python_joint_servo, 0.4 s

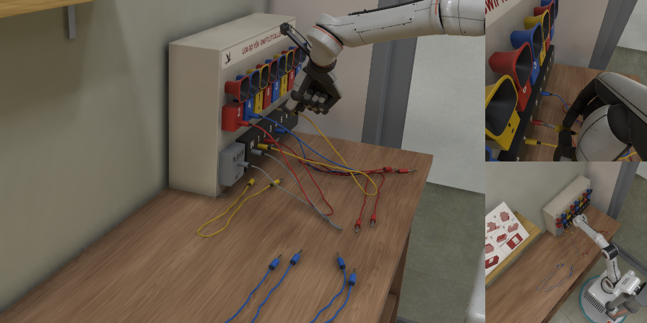R joints 14 18 89 -50 60 95, 715 -244 188, 45 8 -89, -13 -98 -16, 0, tips 24 51 155, 26 78 157, 9 64 89, -14 61 79, -31 59 72. Torso joints 425. Base. Camera 173 1243 684, 39 -84 -37, -90 -43 4
arm.servo_j([0.239, 0.323, 1.552, -0.880, 1.053, 1.651])
arm.gripper.move(0.000)
arm.move_thumb(0.024, 0.051, 0.155)
arm.move_index(0.026, 0.078, 0.157)
arm.move_middle(0.009, 0.064, 0.089)
arm.move_ring(-0.014, 0.061, 0.079)
arm.move_little(-0.031, 0.059, 0.072)
torso.move(0.425)
base.move(0.000, 0.000, 0.000)

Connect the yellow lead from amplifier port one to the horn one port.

arm.servo_j([0.231, 0.347, 1.505, -0.814, 1.039, 1.562])
arm.gripper.move(0.001)
arm.move_thumb(0.025, 0.062, 0.150)
arm.move_index(0.028, 0.067, 0.151)
arm.move_ring(-0.014, 0.062, 0.079)
